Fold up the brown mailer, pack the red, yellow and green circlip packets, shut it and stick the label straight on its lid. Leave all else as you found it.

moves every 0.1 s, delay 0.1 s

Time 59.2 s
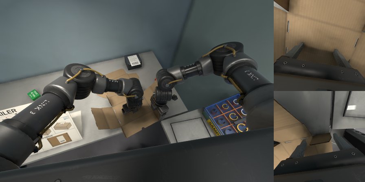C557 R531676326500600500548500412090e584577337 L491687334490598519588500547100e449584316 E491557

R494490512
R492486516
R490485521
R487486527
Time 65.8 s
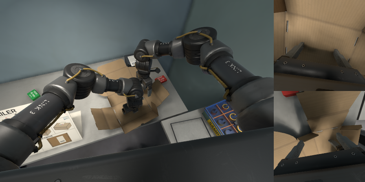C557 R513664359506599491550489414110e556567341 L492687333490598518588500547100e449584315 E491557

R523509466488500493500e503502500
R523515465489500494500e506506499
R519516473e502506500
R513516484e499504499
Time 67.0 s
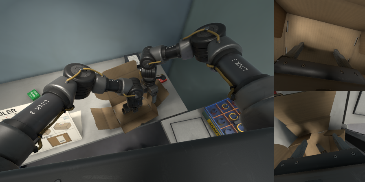C557 R521667346509598485550483415085e562564342 L491686334490598519588500547100e449584316 E491557

R494512510497500499500
R493511510498500500486
R493513511500500501500
R493512510503500502489
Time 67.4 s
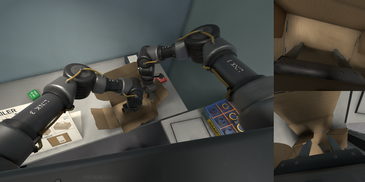C557 R519668349510598484550482415053e558565342 L491686334490598519588500547100e448584316 E491557

R493514510506500504500
R494513509508500506490
R495514507510500507500
R497512504511500507493
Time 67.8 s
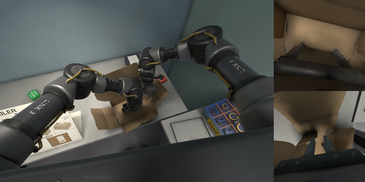C557 R517670352504600494550493414028e560566342 L491687334490598519588500548100e448584316 E491557

R499512502
R500509499
hold
hold
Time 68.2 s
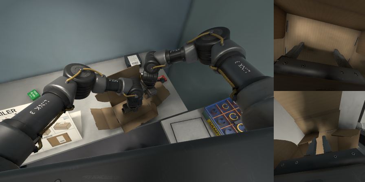C557 R517671351499600503550503413021e567567341 L491686334490598519588500548100e448584316 E491557

R499508501
hold
hold
hold
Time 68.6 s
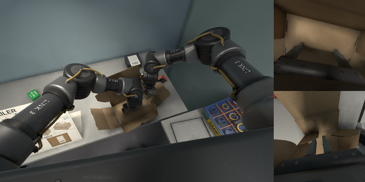C557 R517671351499600503550504413020e567567341 L491687334490598519588500548100e448584316 E491557

R500506501496499498513
R500504501493499497530
R500502501491500496500
R500500501492500496540
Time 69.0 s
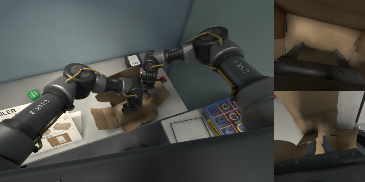C557 R517670350501600498551498414031e565567341 L491686334490598519588500548100e448584316 E491557

R500500502492500495532
R501502502490500495538
R502503500488500494500
R504505498488500494525
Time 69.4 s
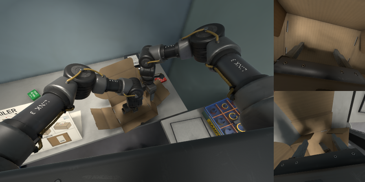C557 R518666350507599489550487414086e561564343 L491687335489597520588500548100e448584316 E491557

R506506494489500494500
R507509493491500495509
R507508492492500496500
R507509491
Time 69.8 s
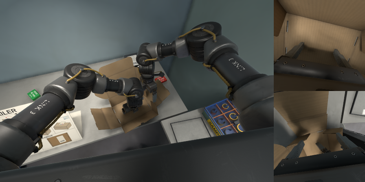C557 R520664347512597481549477416108e558563342 L491686335490598519588500548100e449584316 E491557

R507510490494501497500
R507510490494501497500e495505499
R505511493497500499500
R503510497501500501500
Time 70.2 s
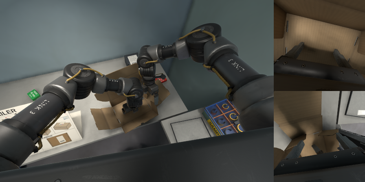C557 R522665343514596476548472417109e558564342 L491686334490598519588500548100e449584316 E491557

R502511498505500503500
R501512499507500504500
R498509503505500504500
R496506508502500502493
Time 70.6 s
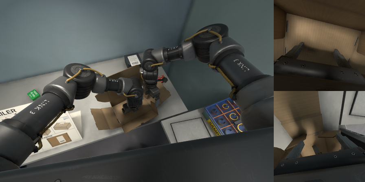C557 R523668342509599486550483415109e564565342 L491686334490598519588500548100e449584315 E491557

R493505512
R492506513498500500480
R492508513498500499500
R493509511498500499484
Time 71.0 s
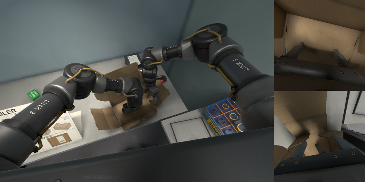C557 R521667346508599485550483415087e563564342 L491686334490598519588500548100e449584315 E491557

R492510512
R493510510500500500485
R492511511502500502500
R493511510503500503486
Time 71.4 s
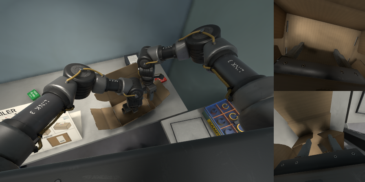C557 R519668349509598486549483415056e559565342 L491686334490598519588500548100e448584316 E491557

R493512510505500504500
R494511509507499505489
R495512508510499507500
R497511504511500507492
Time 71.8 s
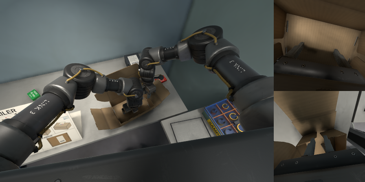C557 R517669352504600494550493414029e561566342 L491686334490598519588500548100e449584316 E491557

R499512501507500505500
R500510498
hold
R501509498
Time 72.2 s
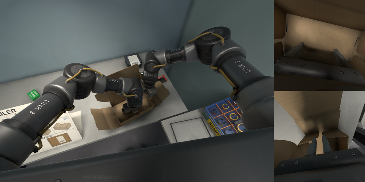C557 R517670352498600504550504414019e567567341 L491686334490598519588500548100e449584315 E491557

hold
hold
L493484499500499500500
L487459497499498500460
L481441494500498500460e472459516
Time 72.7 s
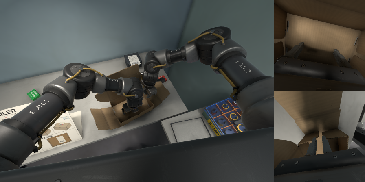C557 R516670351498600503550504414019e568567341 L490685333489598518587500549100e448583316 E491557

L476441488500499500460e473448516
R502509498 L469449483499500499460e471445513
L462458479497500498460e464450508
L454468475495500497460e450462502
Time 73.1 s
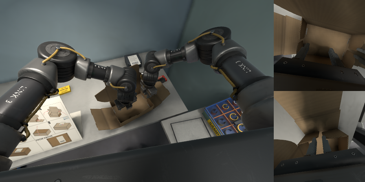C557 R517670351498600503550504414019e568567341 L481662329490598519587499550059e436564322 E491557

L448475472495500497460
L446478469495500496470
L446480469495500496500
L447486469495500497500
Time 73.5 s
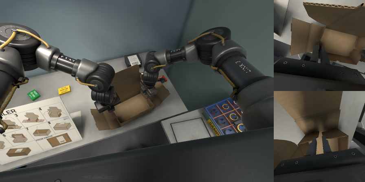C557 R517671351498600503550504414019e568567341 L462651317495599513587498550001e415553321 E491557

L448496470495500498500
L453514474496500500500
L462530479497500502500
L477540487
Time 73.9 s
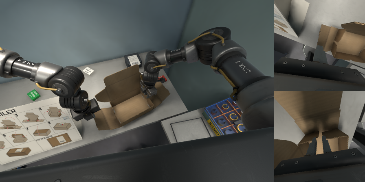C557 R517671351498600503550504414019e568567341 L442650305498600508586498550000e391552312 E491557

L491540495
L499530500
L500518501
L500508501
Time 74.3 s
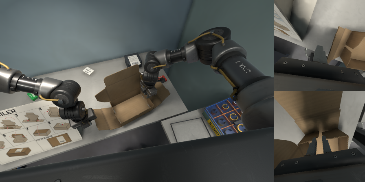C557 R517671351498600503550504414019e568567341 L436665302496600506586500550000e386565307 E491557

hold
hold
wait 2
L501501502
L501501503
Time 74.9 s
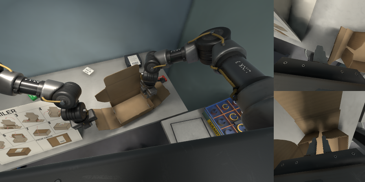C557 R517671351498600503550504414019e568567341 L435666302496600506587500550000e385567306 E491557

hold
hold
hold
L516494511502501497500
L531488520506501494518
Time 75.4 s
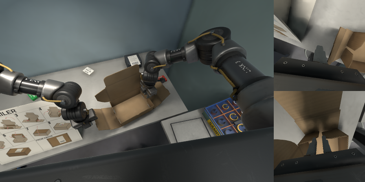C557 R517671351498600503550504414019e568567341 L436667302496600506587500550000e386567306 E491557

L535490522509502491500
L530496518511502489536
L527501517513502487500
L526504516513502487540
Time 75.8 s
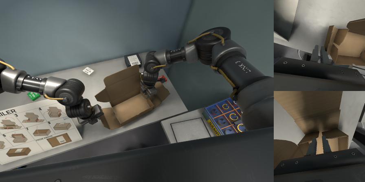C557 R516671351498600503550504414019e567567341 L447663309508598517587485547016e387567307 E491557

L526506518513503487500
L524505518513503488523
L521506517511502489500
L521506515508502492492e494522485
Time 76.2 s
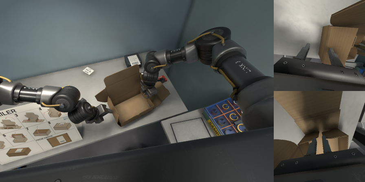C557 R517671351498600503550504414019e568567341 L458664316525591533584462539068e380578299 E491557

L522506515504501497500e511512504
L524506515500499501484e528503520
L523508513496498506500
L519510511494497510506
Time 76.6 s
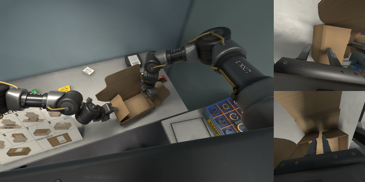C557 R517670351498600503550504414019e569567341 L466666321531587539582455536050e384583299 E491557

L512516507494497511500
L504522503494497511497
L499525499492497513500
L496525498491496516488
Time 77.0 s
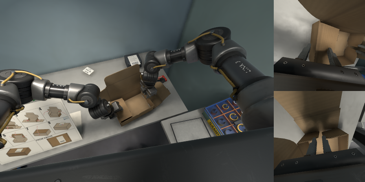C557 R516670351498600503550504414019e568567341 L471672323518593533586469541054e400583309 E491557

L495524497490496518500
L495522497490496518492
L496518497490496518500
L496512498491496516496e549498507
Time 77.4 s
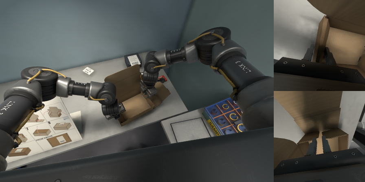C557 R516671351498600504550504414018e568567341 L470681322496598522588493548034e418585314 E491557

L495506498493496513500e539492507
L492506497494497510468e526495504
L493505498e517497502
L493504498e514496502
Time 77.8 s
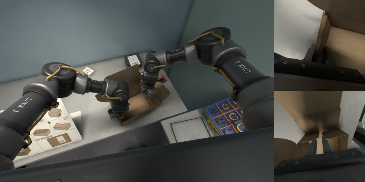C557 R516670351497600504550505414019e567567341 L469682322481597513585510552032e431583317 E491557

R502509499498500499500 L494504499497500505500
L497504501497500504500
L498504502499500501500
L498504502501501498500
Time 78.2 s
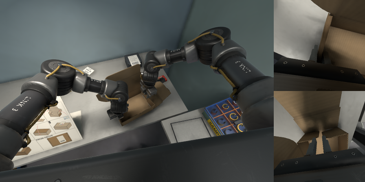C557 R517670351498600503550504414020e568567341 L468682321481597514585509551013e432581318 E491557

L497505501502501496500
L497505501501501496500
L496505500500501499500
hold
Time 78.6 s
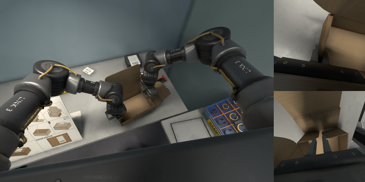C557 R516670351498600503550504414020e567567341 L468682321489598519587500550009e425581317 E491557

hold
hold
L496507501501500500507
L495511501503500502500
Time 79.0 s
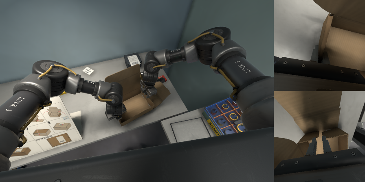C557 R516670351498600503550504414020e567567341 L468682321489598519587500550008e425581317 E491557

L495513502506500503500
L495514503507501504500
L495514502507501505500
L495515502506501505507
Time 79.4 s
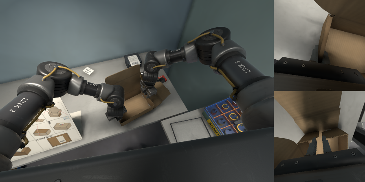C557 R516671352498600503550504414019e567567341 L468683323486596525587500550010e427583317 E491557

L495513502505501503500
L496511501503500502500
L496512501
L496514501
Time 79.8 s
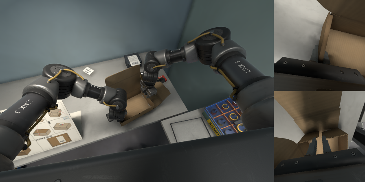C557 R516671351498600503550504414019e567567341 L467685323483594530587500550010e430585316 E491557

L496514501
L496514501
L496514501
hold
